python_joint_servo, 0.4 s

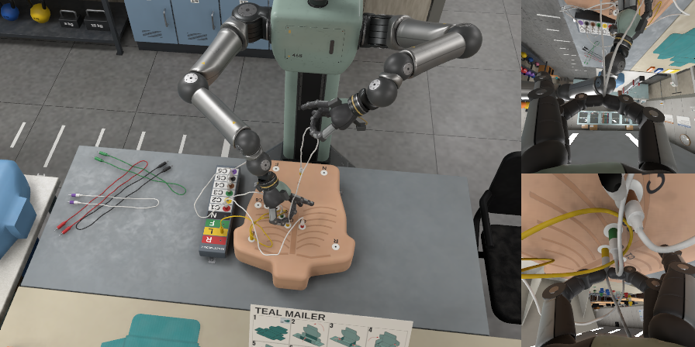R joints 87 28 -90 80 -56 0 -4, 681 -26 125, 29 45 -84, -83 56 1, 1, tips 0 -12 129, 23 78 145, 0 7 132, -23 89 140. L joints 127 38 -105 91 -40 46 -1, 579 16 453, 7 -75 -66, 100 7 2, 0, tips 0 2 128, 23 -87 142, 0 -13 129, -23 -77 146. Torso joints 681. Base. Camera 1559 22 1571, -59 -9 -81, -13 99 -2
right.servo_j([1.516, 0.481, -1.567, 1.398, -0.976, 0.002, -0.067])
right.gripper.move(0.001)
right.move_thumb(0.000, -0.012, 0.129)
right.move_index(0.023, 0.078, 0.145)
right.move_middle(0.000, 0.007, 0.132)
right.move_ring(-0.023, 0.089, 0.140)
left.servo_j([2.223, 0.664, -1.835, 1.596, -0.698, 0.805, -0.012])
left.gripper.move(0.000)
left.move_thumb(0.000, 0.002, 0.128)
left.move_index(0.023, -0.087, 0.142)
left.move_middle(0.000, -0.013, 0.129)
left.move_ring(-0.023, -0.077, 0.146)
torso.move(0.681)
base.move(0.000, 0.000, 0.000)

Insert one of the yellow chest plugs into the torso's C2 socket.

right.servo_j([1.492, 0.472, -1.579, 1.376, -0.958, 0.000, -0.085])
right.gripper.move(0.000)
right.move_thumb(0.000, 0.012, 0.110)
right.move_middle(0.000, -0.029, 0.095)
left.servo_j([2.221, 0.658, -1.838, 1.583, -0.697, 0.812, -0.017])
left.move_thumb(0.000, -0.009, 0.120)
left.move_index(0.023, -0.089, 0.140)
left.move_middle(0.000, 0.005, 0.118)
